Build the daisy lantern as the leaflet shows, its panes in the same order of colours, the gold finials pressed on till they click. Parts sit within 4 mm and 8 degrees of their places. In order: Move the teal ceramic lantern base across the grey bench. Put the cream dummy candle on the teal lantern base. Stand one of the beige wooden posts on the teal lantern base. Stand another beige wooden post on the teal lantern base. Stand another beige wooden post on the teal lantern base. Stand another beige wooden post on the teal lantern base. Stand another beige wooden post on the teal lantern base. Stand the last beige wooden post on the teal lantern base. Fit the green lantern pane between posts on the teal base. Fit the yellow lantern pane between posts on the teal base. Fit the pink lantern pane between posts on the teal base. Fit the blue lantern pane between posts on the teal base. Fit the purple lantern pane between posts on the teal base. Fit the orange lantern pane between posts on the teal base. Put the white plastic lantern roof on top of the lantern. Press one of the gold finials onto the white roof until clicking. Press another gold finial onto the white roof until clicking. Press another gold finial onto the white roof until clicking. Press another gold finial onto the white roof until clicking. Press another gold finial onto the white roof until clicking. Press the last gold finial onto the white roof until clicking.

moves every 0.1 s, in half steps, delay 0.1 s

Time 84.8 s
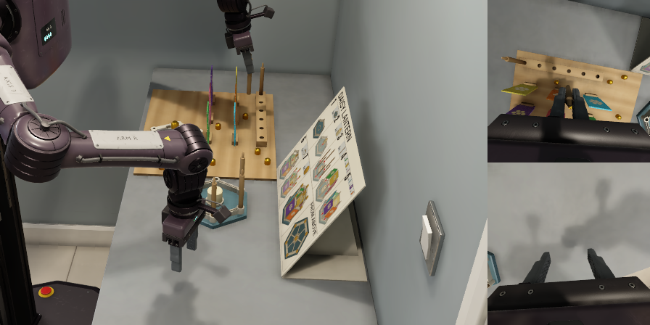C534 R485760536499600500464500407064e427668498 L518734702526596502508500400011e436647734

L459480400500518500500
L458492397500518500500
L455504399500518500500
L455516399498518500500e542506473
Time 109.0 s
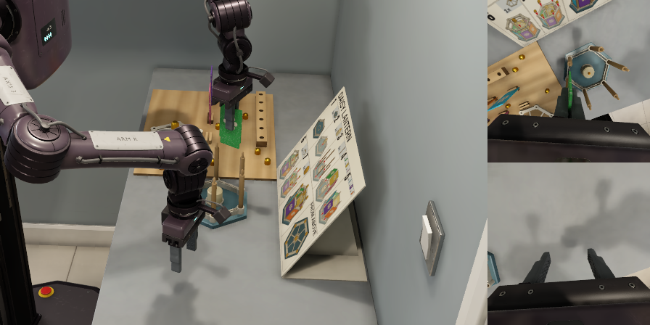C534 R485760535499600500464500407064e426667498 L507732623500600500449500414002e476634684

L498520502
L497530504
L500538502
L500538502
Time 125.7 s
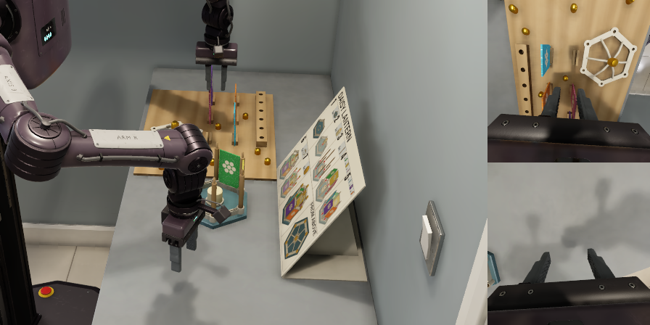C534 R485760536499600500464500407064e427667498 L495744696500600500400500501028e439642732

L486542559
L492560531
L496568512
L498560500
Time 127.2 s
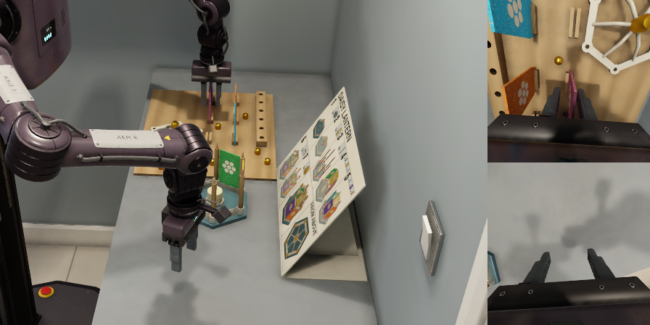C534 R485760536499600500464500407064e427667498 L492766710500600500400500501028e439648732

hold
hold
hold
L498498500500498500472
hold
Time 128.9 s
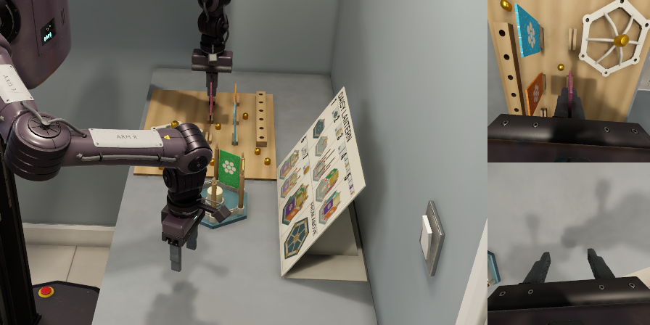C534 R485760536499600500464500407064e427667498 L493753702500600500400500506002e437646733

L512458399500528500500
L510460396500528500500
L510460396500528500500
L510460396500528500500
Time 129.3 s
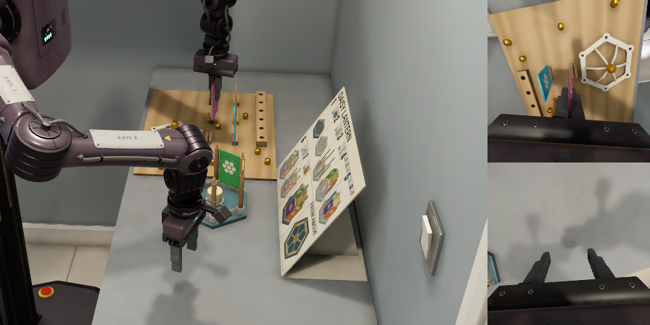C534 R485760536499600500464500407064e427667498 L496745680500600500404500527002e446644728

L510460396500528500500e567478439
L510460396500528500500
L510458396500530500500
L510460398500530502500e557474421
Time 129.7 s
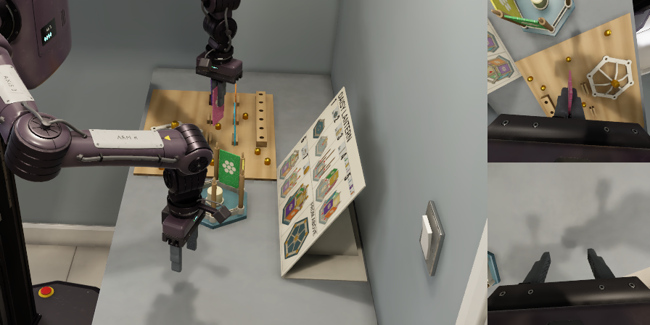C534 R485760536499600500464500407064e427667498 L499736657500600501412500548002e460640716

L512464399500528500500e552462416
L512472397498528500500e547472410
L510482394498528500500
L511490392500528500500
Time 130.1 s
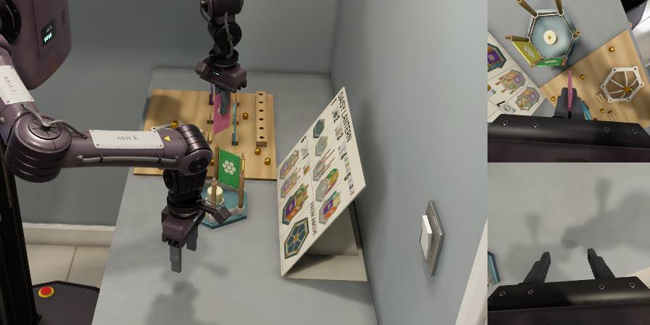C534 R485760535499600500464500407064e427667498 L502729634500600500425500566002e471633699

L513496393500528500500
L512500395498528500500
L509500402498526498500
L507498416500522498500
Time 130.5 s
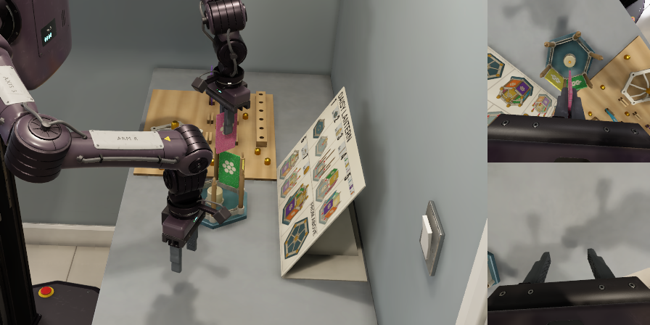C534 R485760535499600500464500407064e427667498 L505729610500600500440499580002e478634677

L507500432500518500500e501498419
L505506450498512500500
L502508468498506498500
L500512486
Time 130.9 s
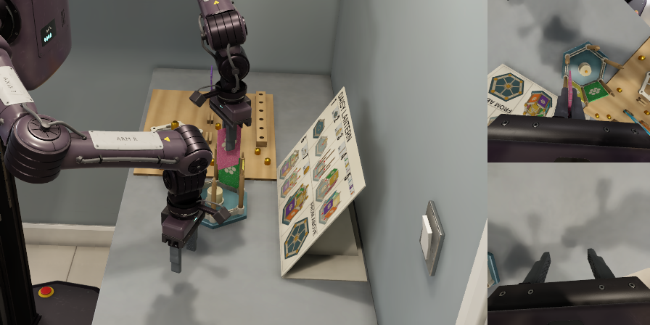C534 R485760535499600501464500407064e427667498 L506730596500600500450500587002e478634661

L500510498
L500504502
L498500502
hold
hold
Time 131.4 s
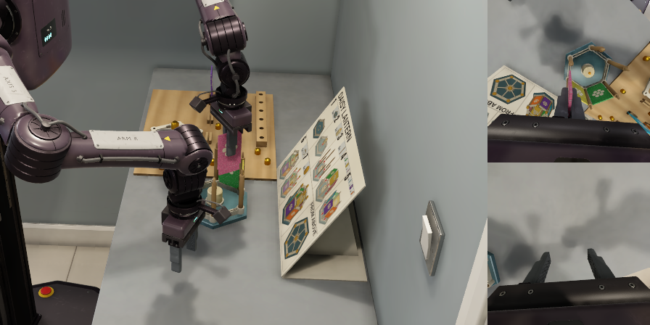C534 R485760535499600500464500407064e427667498 L507732595501600500451500587002e478635658

hold
hold
L497500508
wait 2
L499498504
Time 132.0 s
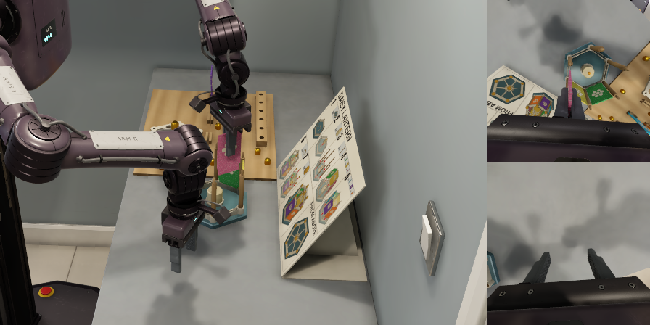C534 R485760535499600500464500407064e427667498 L507732595501600500451500587002e478635659

hold
hold
L497506504
L497516504500500502500
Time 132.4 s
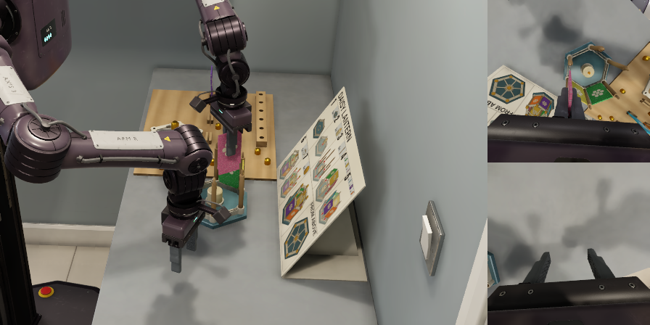C534 R485760535499600501464500407064e427667498 L507732595501600500451500587002e478635659

L498528502
L498536502
L498536502
L498536502
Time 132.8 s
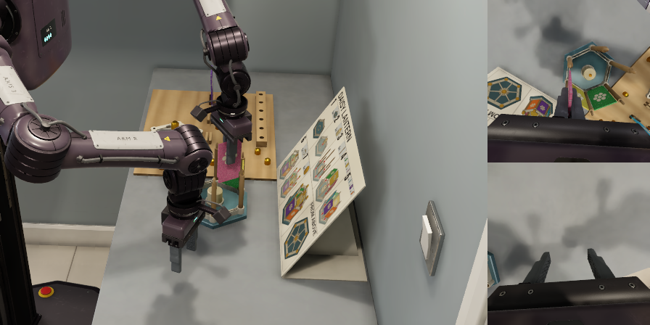C534 R485760535499600500464500407064e427667498 L507739595499600501451499587002e478639657

L497542504
L497550504
L498554502
L497556504
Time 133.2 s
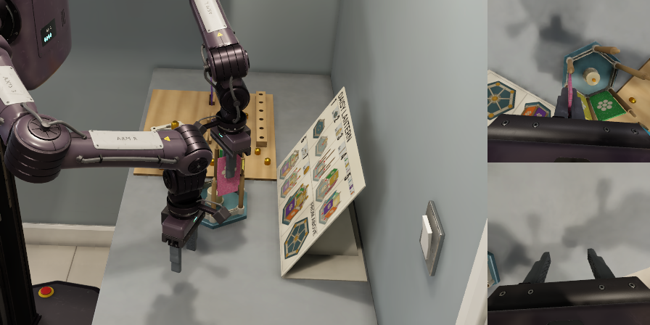C534 R485760535499600500464500407064e427667498 L507751595499600501451499587002e478647655

L497552504
L497542504
L498532502
L498522502
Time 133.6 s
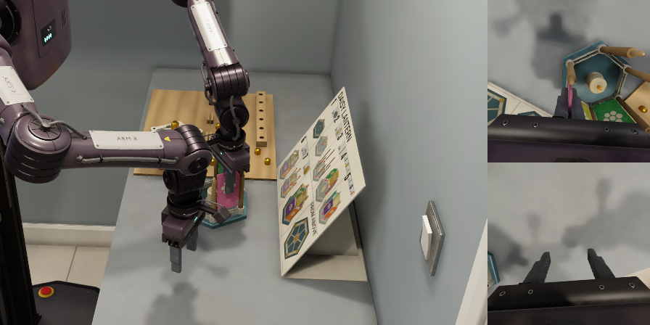C534 R485760535499600500464500407064e427667498 L507760595499600501451499587002e478652653

L498516502
L497514504
L499512504
L497508504
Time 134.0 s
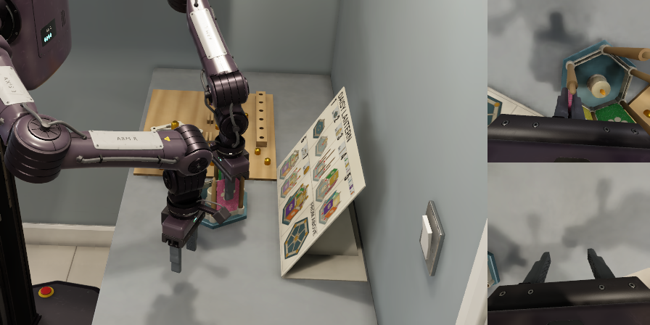C534 R485760535499600500464500407064e427667498 L507764595500600500451500587002e477655652

L496504501
hold
hold
L497502504500500500526
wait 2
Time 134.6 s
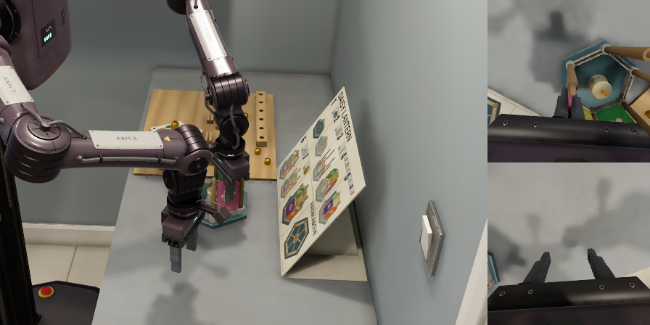C534 R485760535499600500464500407064e427667498 L507765595500600500450499587002e477656651

hold
L498498502
hold
L498488502
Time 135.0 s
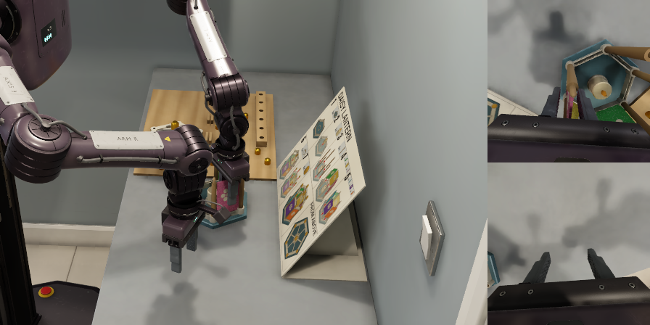C534 R485760535499600501464500407064e427667498 L507765595499600501450499587028e477656651

L498460502
L497430504e506454515
L499412510500496500500e507444521
L498414526500490500500e507448535
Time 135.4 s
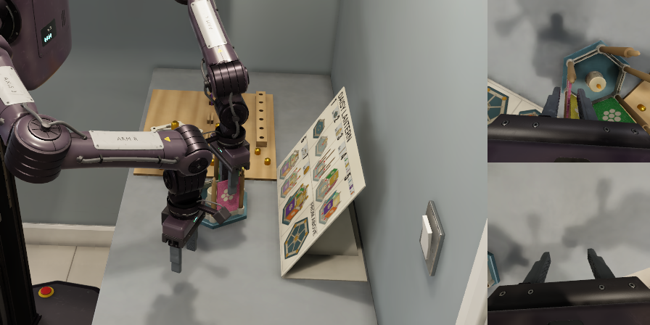C534 R485760535499600501464500407064e427667498 L507755595500600500450500587028e478650653

L500432557500478500500
L500458585500468500500
L502480601500464500500
L503494607500464500500
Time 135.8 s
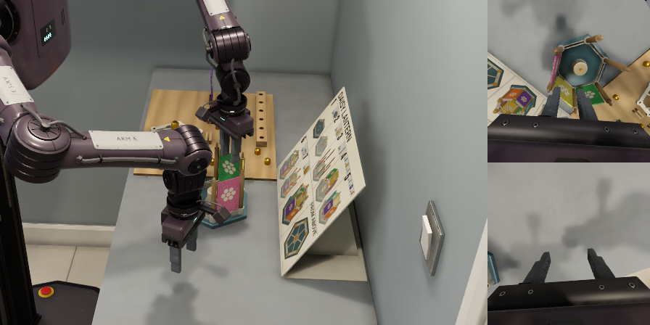C534 R485760535499600501464500407064e427667498 L507742609500600500435500576028e479641667

L503500607500464500500
L501500607500464502500
L501500607500464502500e475498577
L501502607500462500500e472496575
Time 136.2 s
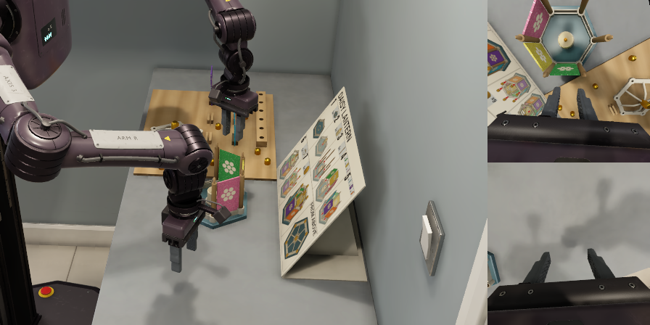C534 R485760535499600500464500407064e427667498 L508742632500600500417500555028e476641688

L502502605500462500500
L503504607500464500500
L501506607502464500500
L504504605502464500500
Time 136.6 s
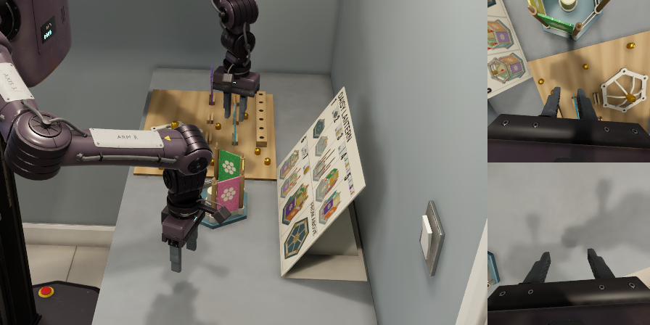C534 R485760535499600500464500407064e427666498 L509743656500600500404500529028e468641705

L504504602500464500500
L502512591500468498500
L500530573500478498500
L501548551502486500500
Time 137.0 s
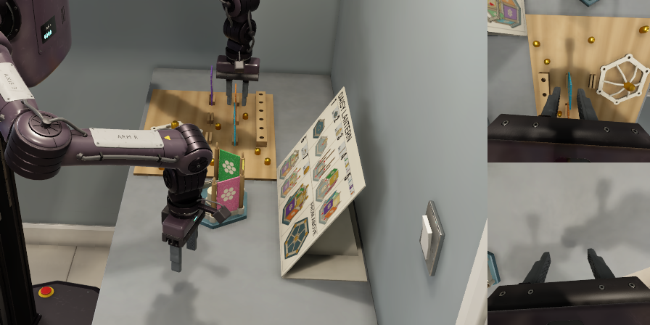C534 R485760536499600500464500407064e427666498 L510746677500600500400500505028e459643717

L500564526e512518486
L499568508
L500554500
L496542497
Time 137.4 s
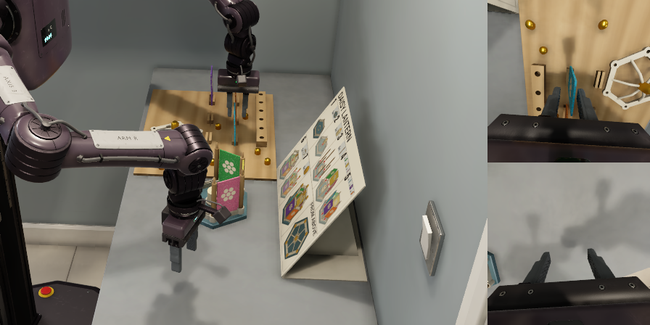C534 R485760536499600500463500407064e427667498 L511760682499600501400499500028e459647717

L494532499
L496520499
L498508500
hold
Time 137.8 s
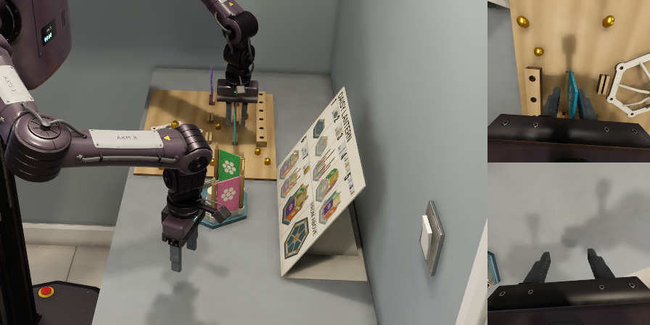C534 R485760536499600500464500407064e427667497 L511766682500600501400500500028e461651715

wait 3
L498498498
hold
L498498498
hold
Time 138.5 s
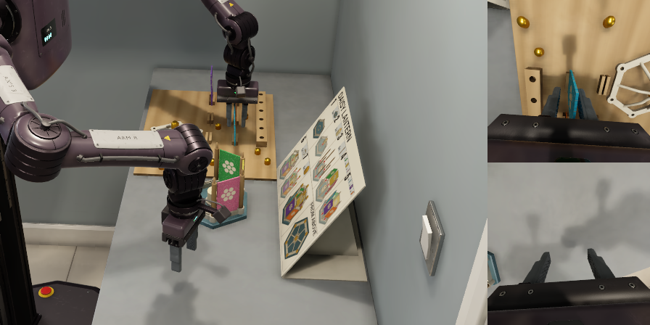C534 R485760536499600500464500407064e427667498 L511766682500600501400500500028e461651714

hold
L496498499500500500472
hold
hold
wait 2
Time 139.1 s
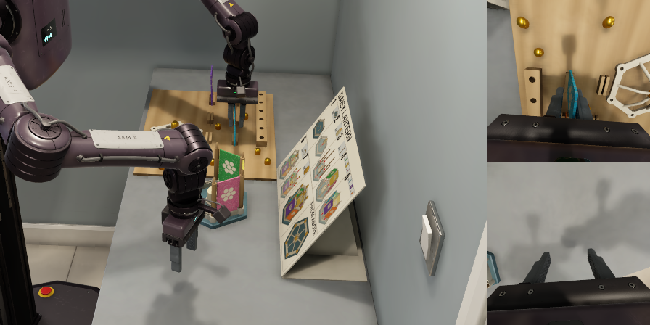C534 R485760536499600500464500407064e427667498 L511766682500600501400500500011e461651714

hold
L498496500
L498476498
L497448495
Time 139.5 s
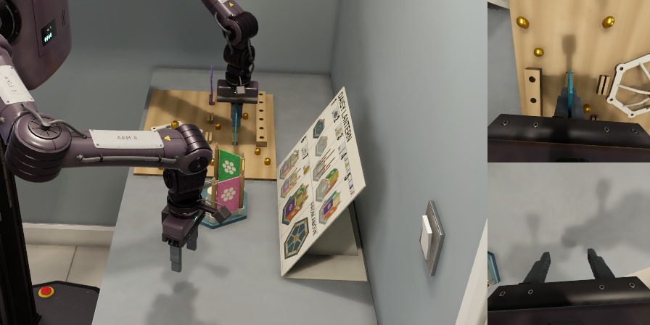C534 R485760536499600500464500407064e427667498 L511764682500600501400500500002e460650715

L491436481500506500500
L483440459500516500500
L480452443500526500500e512476487
L478460436500532500500
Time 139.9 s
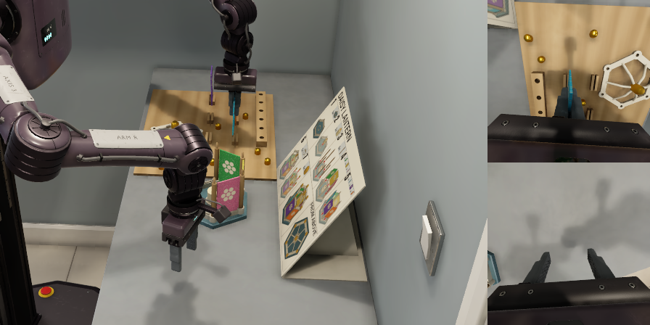C534 R485760536499600500464500407064e427667498 L509753676500600501400500509002e459646717

L476464436500534500500
L476466436500534500500
L474466436500536500500
L474466436500536502500
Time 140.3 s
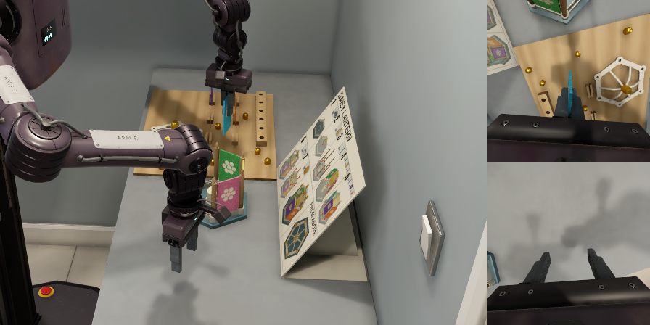C534 R485760536499600500464500407064e427667498 L504746662500600501406500534002e462642714

L476466436500534502500
L476466436500534500500e523480467
L476464436498534500500e521478465
L474466436500534500500e524482459
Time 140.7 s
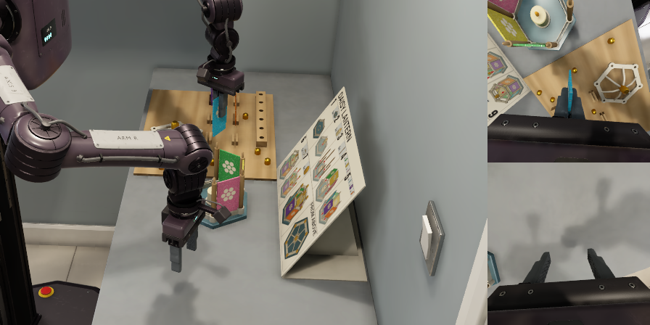C534 R485760535499600500464500407064e427667498 L499738648500600500418500558002e466639708

L476466438500536500500e524486455
L476466436500536500500e522482455
L476472438500532500500e520484454
L478476442500530500500e518488454
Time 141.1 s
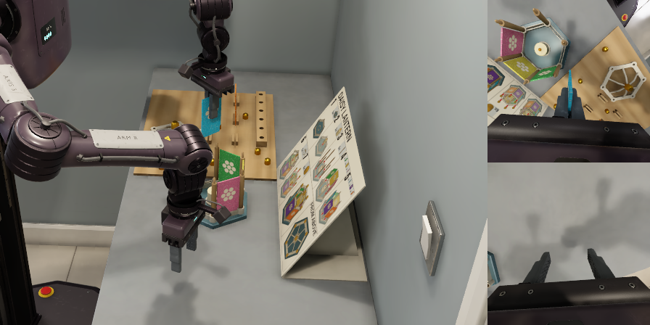C534 R485760535499600500464500407064e427667498 L494731634500600501437500578002e471634699

L482488453498524502500e516496460
L485502466498516502500e513502467
L491510479498510500500
L495514493
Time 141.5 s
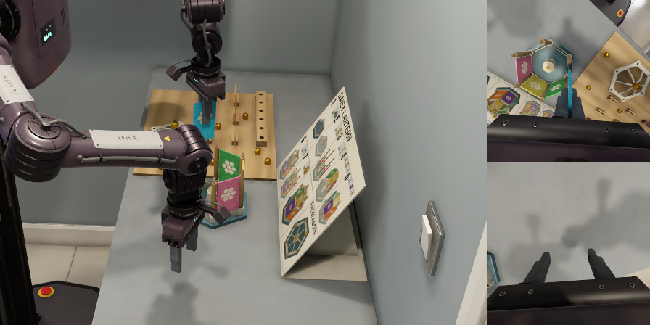C534 R485760535499600500464500407064e427667498 L491730624500600500450500587002e474633691

L498510500
hold
hold
L498510502502498498500
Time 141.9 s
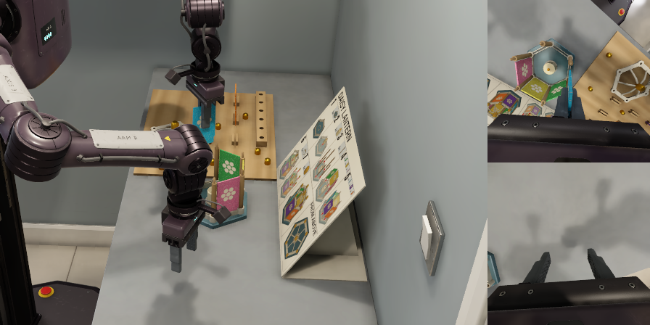C534 R485760535499600500464500407064e427667498 L491732623500600500451500587002e474634690

L498522502
L498532502
L498538502
L498538502
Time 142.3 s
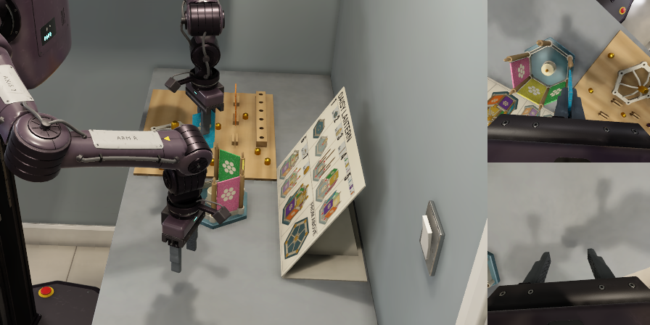C534 R485760535499600500464500407064e427667498 L491737623500600501450499587002e475636688

L498538502
L498544502
L498552502
L498556502
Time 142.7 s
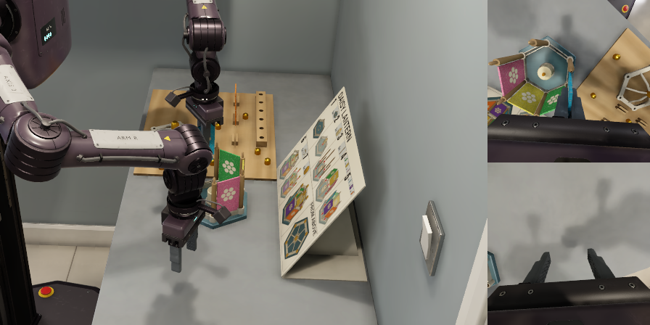C534 R485760535499600500464500407064e427667498 L491747623500600501450499587002e476641687

L498556502e504528482
L498548502e505520480
L500538502e502522488
L498528502e502518488
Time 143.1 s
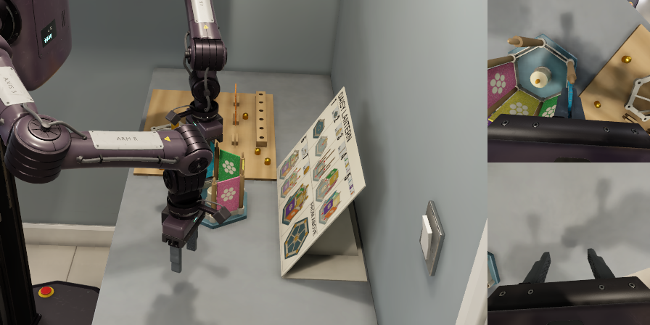C534 R485760535499600500463500407064e427667497 L491759623500600501450500587002e477647684

L498522502e502512488
L498516502e501512490
L500512502e501510492
L498512502e501510492
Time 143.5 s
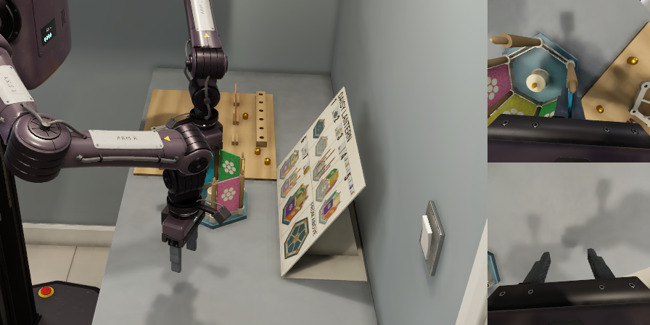C534 R485760535499600500464500407064e427667498 L491764624501600501450500587002e477651682

L498508502e501508494
Le501504494
L498500502
hold
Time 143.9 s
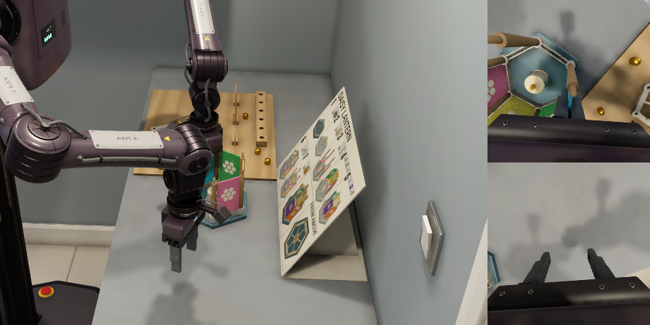C534 R485760535499600500464500407064e427667498 L491765624500600501450500587002e477651682

hold
L498500502500500498526
hold
L498500502500500500500
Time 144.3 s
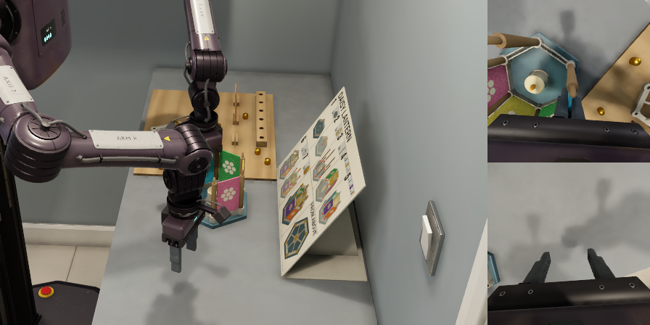C534 R485760535499600500464500407064e427667498 L491765624501600501450500587002e477651682

hold
hold
hold
L498492500
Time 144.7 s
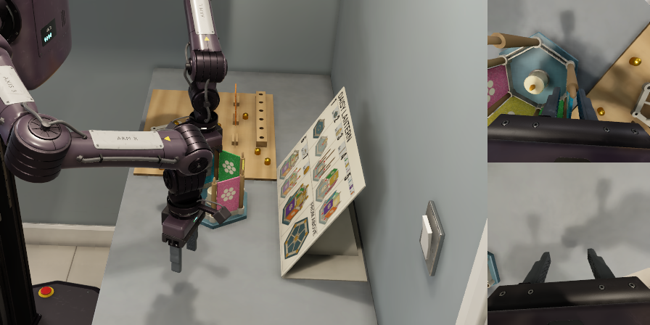C534 R485760535499600500464500407064e427667498 L491765624501600501450500587028e477651682

L498466500
L500436502
L499414508500498500500
L497410520500494500500
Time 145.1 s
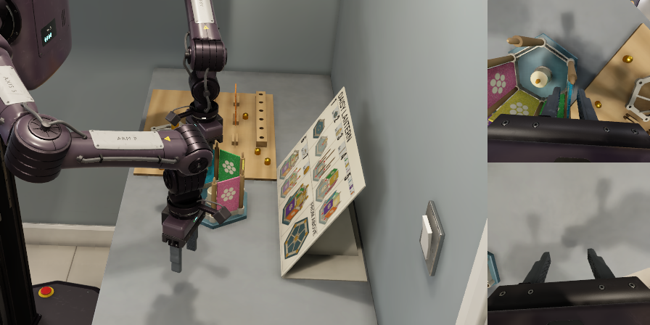C534 R485760535499600500464500407064e427667498 L491753624501600501450500586028e476645685

L497428548500484500500
L497452578500476500500
L498478601500472500500
L499496609500472502500e454492585
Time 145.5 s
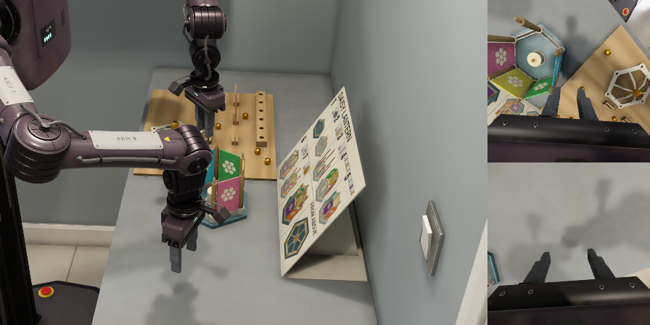C534 R485760535499600501464500407064e427667498 L491742636502600501439500579028e472640697

L499502611500472502500
L499500609500470500500
L497502609500470500500
L497502609500472500500
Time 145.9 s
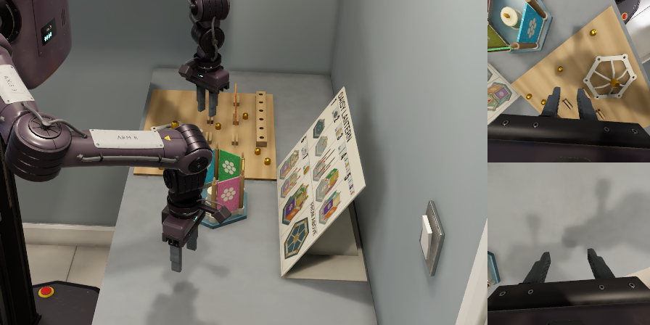C534 R485760536499600500464500407064e427667498 L491742660501600500423500563028e460639716

L499500611502472500500
L499500611502472500500
L499502609500470500500
L499502607500470500500
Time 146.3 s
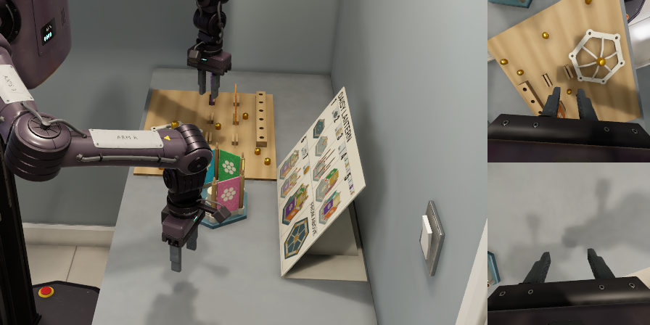C534 R485760536499600500464500407064e427667498 L491743685500600500411500545028e444641729

L499500609500472500500
L497500609500472500500
L497500609502470500500
L499500607502472498500
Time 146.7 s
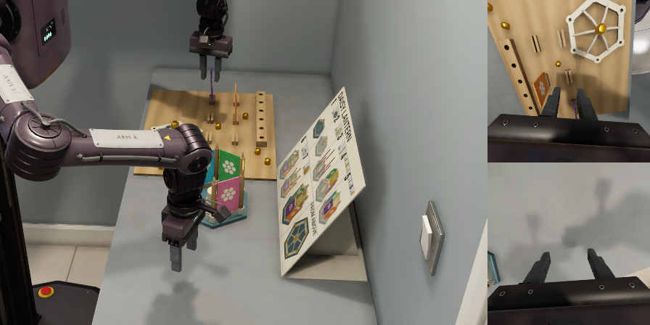C534 R485760536499600500464500407064e427667498 L491743709500600500403500524028e431644736

L500502603500472498500
L499506595500474500500
L499522579502480500500
L498542556502488500500
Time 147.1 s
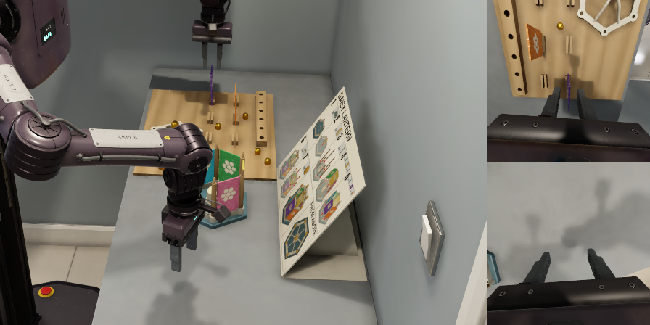C534 R485760536499600500464500407064e427667498 L491746733500600500400500503028e424645738

L498560530
L499568510500498498500
L498558500
L496546499
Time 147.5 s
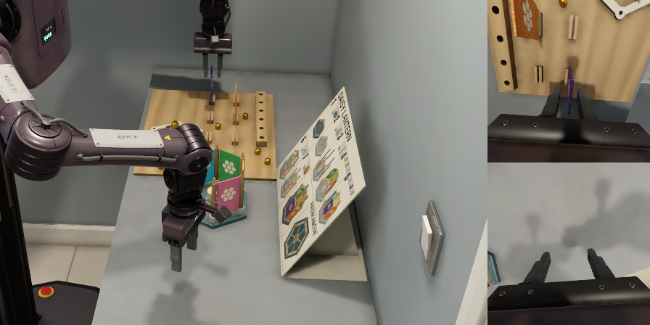C534 R485760536499600500464500407064e427667498 L492759737500600500400500500028e429646737

L496532497
L496522497
L498510500
hold
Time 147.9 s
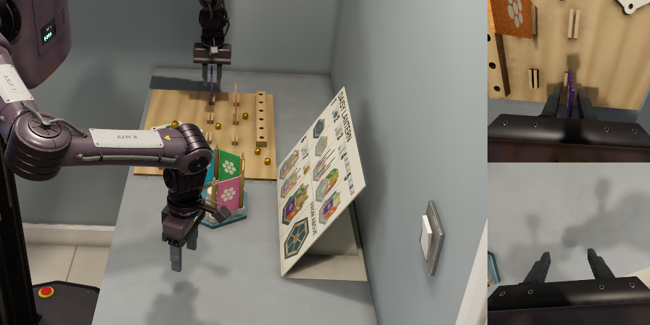C534 R485760536499600500464500407064e427667498 L492766737500600500400500500028e433648735

L498498498
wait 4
L498496498
hold
hold
hold
L496498497500500500472
hold
hold
hold
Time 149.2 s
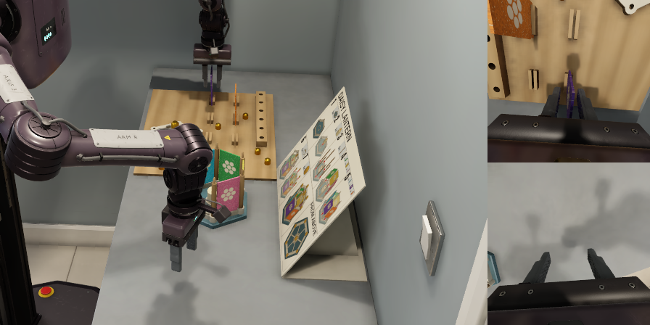C534 R485760536499600500464500407064e427667498 L492766737500600500400500500028e433648735

hold
hold
hold
hold
L496480497
